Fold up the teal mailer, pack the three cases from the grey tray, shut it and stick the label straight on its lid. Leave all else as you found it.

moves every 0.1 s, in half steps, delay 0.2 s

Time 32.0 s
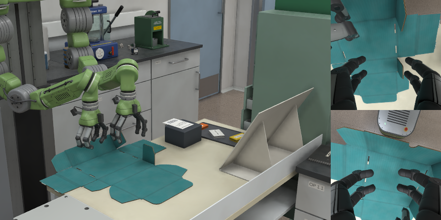C519 R427673654501600500551499586048t519469631i518532631m482531631r482469631e357636680 L459668661501600500580500560098t518556647i518442647m482442647r482558647e420628726

R392498473500522500500 L448538527500528502500
R394510477496514502500 L462556525500522502500
R396524481490506508500 L484574514500512500500e488530520
R398536483488500512500 L498576504
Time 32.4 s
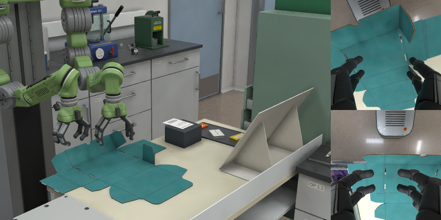C519 R405671648502600500566499575047t519469630i518531631m482531630r482469631e341636685 L447675666500600500591500541105t518561647i518440647m482440647r482560647e414634734

R396538483486500512500 L500568500
R418552487492500510500 L500552500
R458578497506500508500 L498540502
R488572500510500506500 L500524502
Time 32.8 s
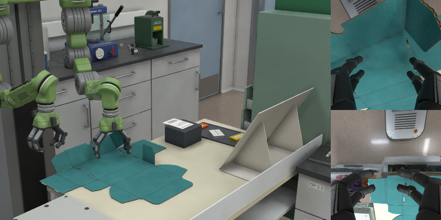C519 R384678643495600492567509574047t519469630i518531631m482531630r482469631e328641694 L446691666500600500592500538105t518561647i518439647m482440647r482560647e413639735

R498536500 L500518502
R500510500
R502502500
hold
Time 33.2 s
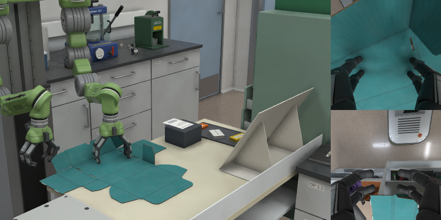C519 R380690643492600496567508574047t519469630i518531631m482531630r482469631e329644694 L446693666500600499592500538106t518561647i518439646m482440647r482561646e413640736

R502512494504500494500
R504534486510500484500 Lm500499500
R516532472510500482500
R535506460510500486500 Lt500499500
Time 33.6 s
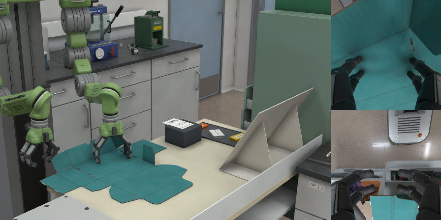C519 R381692643495600499567504574047t519469630i518531631m482531630r482469631e329646695 L446693666500600499592500538106t518561647i518439646m482440647r482561646e413640735

R549484451508500492500 Lr500499501
R555480447508502494500m500498501 L500518502
R563484455510502492500m500497501
R578492471512500490500 Li500500501
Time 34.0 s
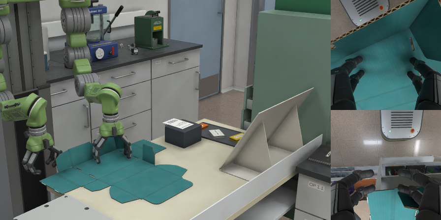C519 R389692635505600506566492574047t519469630i518531631m482532630r482469631e338647686 L446693666500600499592500538106t518561646i518439646m482439647r482561646e413640735

R580494497510500490500
R572488523
R559486545m500501500
R545490557
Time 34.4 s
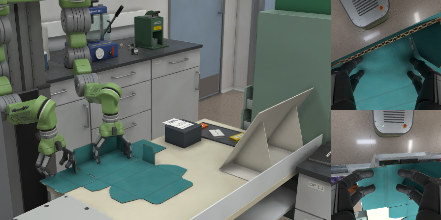C519 R404690631511599513566483573047t519469630i518531631m482529631r482469631e347646677 L446693666500600499592500538106t518561647i518439646m482439647r482561646e413640736

R531498558
R517506552
R507512542m500501499
R498514530
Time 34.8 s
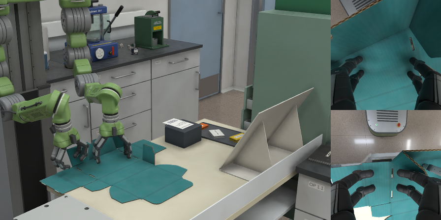C519 R413689643512599512566483573045t519469630i518530630m482530631r482469631e346647680 L446693666500600499592500538106t518561647i518439646m482439647r482561646e413640735

R496508516i500502501m500501500
R498502506502500500500
R502478492
R508444476 Lr500498501
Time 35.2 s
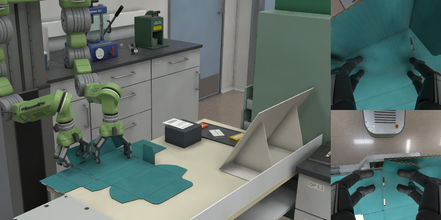C519 R413690649512598513566483573046t519469630i518531630m482531630r482469631e344649682 L446693666500600499592500538106t518561647i518439646m482439647r482561646e413640735

R508420466
R501410462i500500499
R505432448502500498500i500499500
R519478426506500496500e533460456 Le498508502
